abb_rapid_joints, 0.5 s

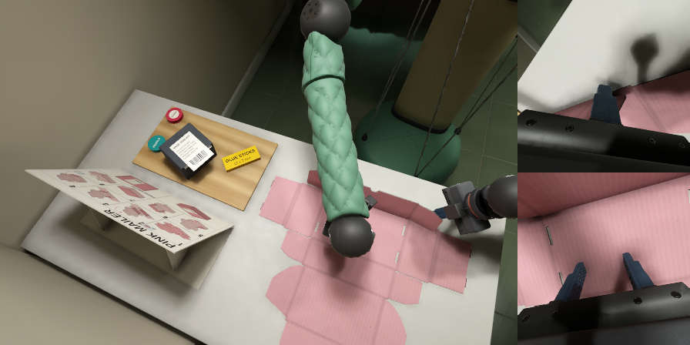R joints 48 11 -62 56 56 -97 29, 820 -50 817, -33 -5 -94, -15 99 0, 60. L joints 35 41 -66 99 60 -61 8, 671 121 834, 6 -38 -92, 66 71 -25, 0. Torso joints 930. Base. Camera 1110 -47 1671, -34 -31 -89, -54 84 -9
T_ROB_R: MoveAbsJ [48.2,11.5,-62.3,55.5,56.5,-96.6,28.7], vmax, fine, tool0;
T_ROB_R: g_MoveTo 59.9;
T_ROB_L: MoveAbsJ [35.3,40.6,-66.3,98.5,60.3,-61.2,8.1], vmax, fine, tool0;
T_ROB_L: g_MoveTo 0.0;
Set_torso [929.9];
Set_base [0.0,0.0,0.0];

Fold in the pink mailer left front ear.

T_ROB_R: MoveAbsJ [47.8,11.2,-62.5,54.9,56.3,-96.1,28.6], vmax, fine, tool0;
T_ROB_R: g_MoveTo 60.0;
T_ROB_L: MoveAbsJ [36.9,34.8,-62.3,91.9,60.9,-65.4,25.2], vmax, fine, tool0;
Set_torso [929.0];
Set_base [0.0,0.1,0.0];
